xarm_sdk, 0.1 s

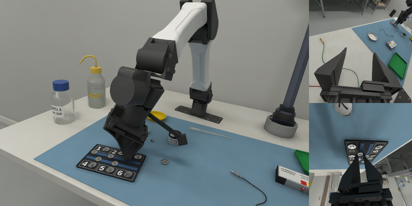R 483 -338 22, 26 -37 -89, 81 58 -1, 15. L 312 372 105, 65 -64 -41, -62 -76 19, 75. Camera 801 -92 332, -80 -46 -37, -53 85 8
right.set_servo_cartesian([483.4, -338.3, 22.4, -179.6, 27.1, 125.8])
right.set_gripper_position(165)
left.set_servo_cartesian([311.6, 372.3, 105.4, 155.5, -63.2, -17.4])
left.set_gripper_position(850)

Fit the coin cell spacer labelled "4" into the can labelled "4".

right.set_servo_cartesian([503.4, -349.2, 41.4, -180.8, 27.8, 125.8])
right.set_gripper_position(150)
